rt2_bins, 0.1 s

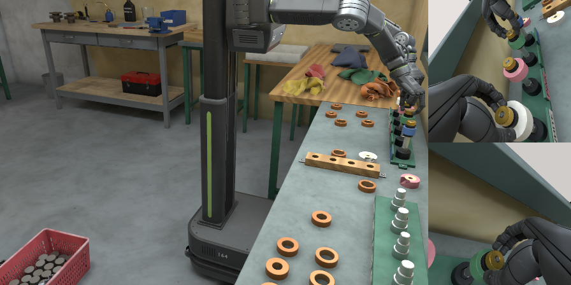R 609 -52 141, 0 -1 -100, 86 -51 0, 30, tips 13 18 105, 20 60 105, 5 60 106, -8 36 47, -18 35 43. L 610 149 139, -1 2 -100, -55 84 2, 30, tips 12 -17 105, 20 -60 106, 5 -61 105, -9 -35 50, -18 -34 45. Base. Camera 442 -1351 563, -35 83 -43, 92 39 0

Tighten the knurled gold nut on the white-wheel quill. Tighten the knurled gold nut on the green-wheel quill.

0 128 127 128 128 127 159 156 128 128 128 128 128 128 128 128 127 128 126 129 129 127 129 127 128 128 128 128 154 156 128 128 128 128 127 128 128 128 128 128 128 129 127 128 129 128 128 128
